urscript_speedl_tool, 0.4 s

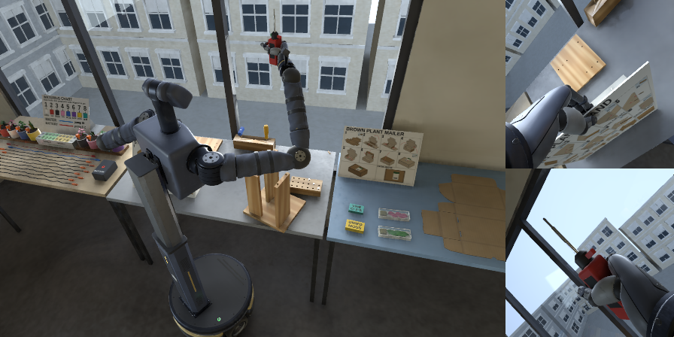R 11 569 1392, -78 -7 62, 61 -28 74, 0, tips 24 33 125, 21 47 113, 6 33 95, -8 32 95, -26 44 104. L -551 1178 1508, -18 87 -46, -33 -50 -80, 0, tips 17 -42 124, 22 -54 125, 3 -53 124, -12 -53 121, -27 -51 109. Base. Camera 2225, -5 67 74, 100 8 0

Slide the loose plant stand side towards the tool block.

speedl(in_tool([0.000, 0.000, 0.000, 0.00, 0.00, 0.00]), a=5) # right
rq_move(255) # right
set_thumb([0.000, 0.000, 0.000]) # right
set_index([0.000, 0.000, 0.000]) # right
set_middle([0.000, 0.000, 0.000]) # right
set_ring([0.000, 0.000, 0.000]) # right
set_little([0.000, 0.000, 0.000]) # right
speedl(in_tool([0.003, 0.019, 0.011, -0.01, 0.03, -0.08]), a=5) # left
rq_move(255) # left
set_thumb([0.000, 0.000, 0.000]) # left
set_index([0.001, -0.002, 0.001]) # left
set_middle([0.000, 0.000, 0.000]) # left
set_ring([-0.001, -0.002, 0.001]) # left
set_little([0.000, 0.000, 0.000]) # left
set_base([0.000, 0.000, 0.000])
